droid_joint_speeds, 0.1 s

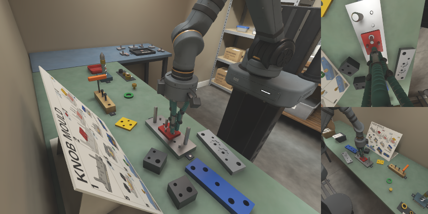R joints -29 45 32 121 -8 32 36, 504 -13 880, 0 0 -100, -87 -49 0, 8. Torso joints 762. Base. Camera 833 315 1266, -52 -66 -55, -81 58 7

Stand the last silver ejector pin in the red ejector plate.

[0.00, 0.00, -0.01, 0.01, 0.01, -0.01, -0.01, 0.85, 0.000, 0.000, 0.000, 0.00]
